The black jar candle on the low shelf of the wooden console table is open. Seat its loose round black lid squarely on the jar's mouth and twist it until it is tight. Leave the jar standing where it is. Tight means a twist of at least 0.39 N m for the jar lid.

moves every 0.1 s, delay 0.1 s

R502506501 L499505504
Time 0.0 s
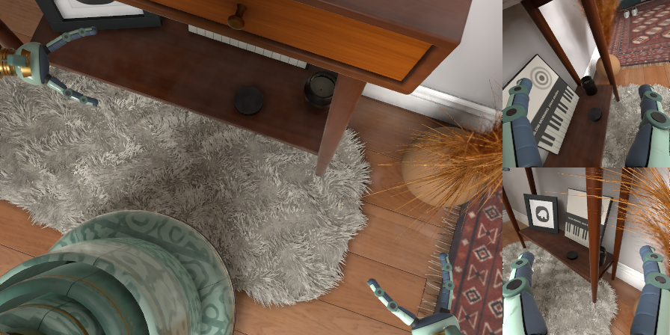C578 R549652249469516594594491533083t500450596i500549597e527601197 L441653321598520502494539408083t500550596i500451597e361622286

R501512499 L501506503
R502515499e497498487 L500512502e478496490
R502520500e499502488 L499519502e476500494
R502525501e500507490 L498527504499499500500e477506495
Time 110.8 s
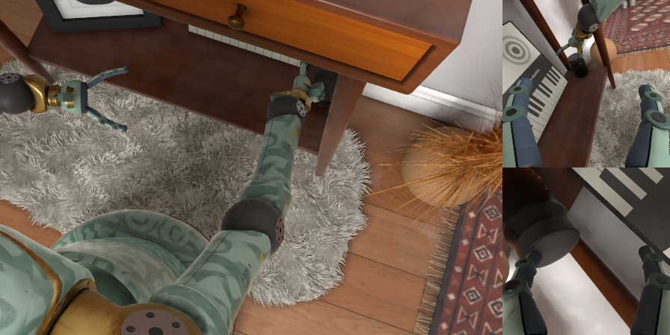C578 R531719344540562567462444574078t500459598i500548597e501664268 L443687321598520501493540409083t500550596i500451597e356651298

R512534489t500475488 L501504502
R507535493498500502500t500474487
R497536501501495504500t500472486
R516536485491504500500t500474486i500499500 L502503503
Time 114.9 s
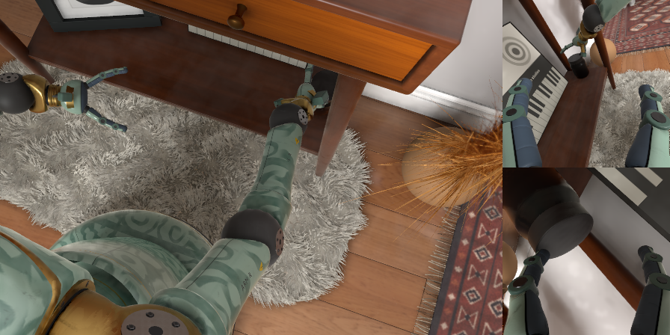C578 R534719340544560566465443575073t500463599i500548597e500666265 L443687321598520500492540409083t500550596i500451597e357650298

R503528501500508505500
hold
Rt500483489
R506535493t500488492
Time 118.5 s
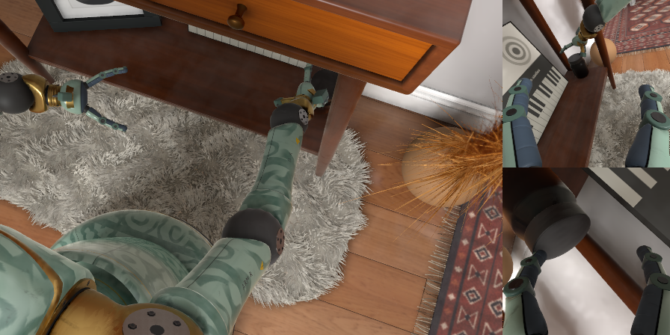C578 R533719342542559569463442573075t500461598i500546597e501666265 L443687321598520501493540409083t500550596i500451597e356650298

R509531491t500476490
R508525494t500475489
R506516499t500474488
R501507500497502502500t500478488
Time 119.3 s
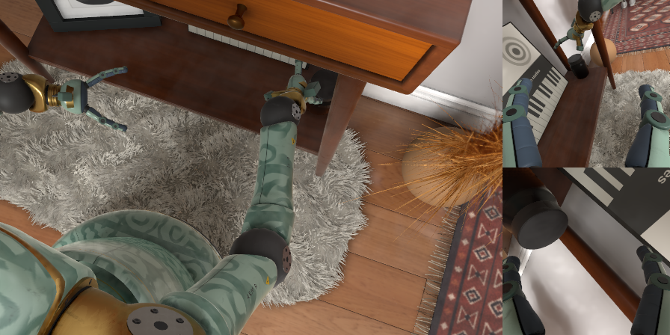C578 R528710342540560569463441572083t500441591i500546597e503668258 L443686321598520501492540409083t500550596i500451597e356650298

R470481473496493500500
R470482471496493501500
R472485472496494501500
R478490477496495500500
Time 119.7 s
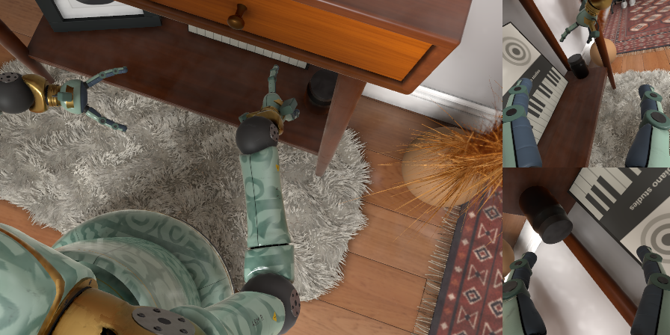C578 R515702330533564569456446572083t500453596i500546597e506671242 L443686321598520501492540409083t500550596i500451597e356650298

R485494483497496500500
R492498491
hold
hold
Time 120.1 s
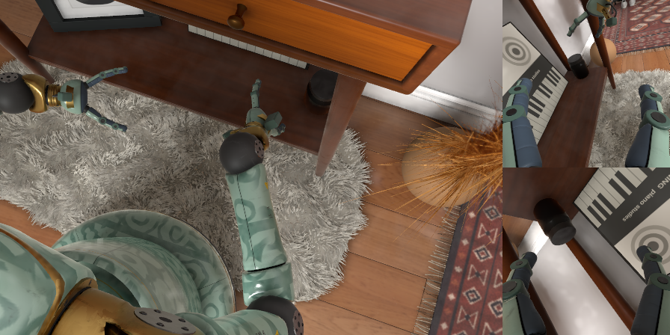C578 R507697321529567568452449571083t500453596i500546597e507670235 L443686321598520501492540409083t500550596i500451597e356650298

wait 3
R502505501
R502506501
hold
hold
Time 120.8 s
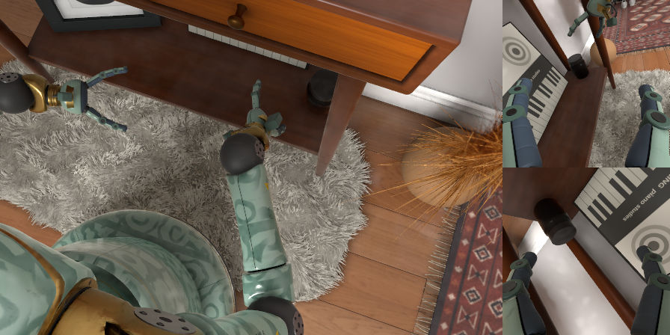C578 R507698321529567568452449571083t500453596i500546597e507670235 L443687321598520501492540409083t500550596i500451597e356650298

hold
hold
hold
hold
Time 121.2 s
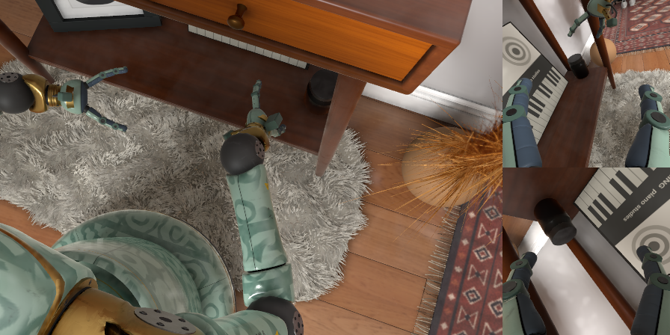C578 R507698321529567568452449571083t500453596i500546597e507671235 L443687321598520501492540409083t500550596i500451597e356650298

hold
hold
hold
hold
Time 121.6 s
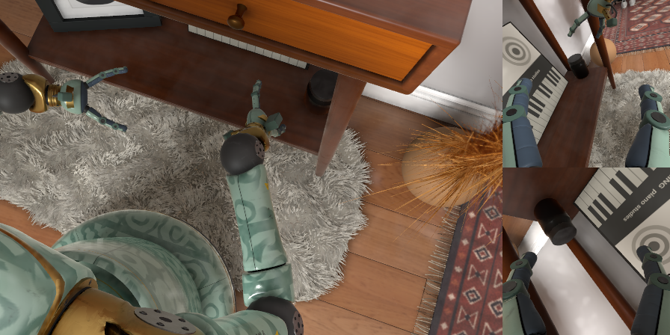C578 R507698321529567568452449571083t500453596i500546597e507671235 L443687321598520501492540409083t500550596i500451597e356650298

done
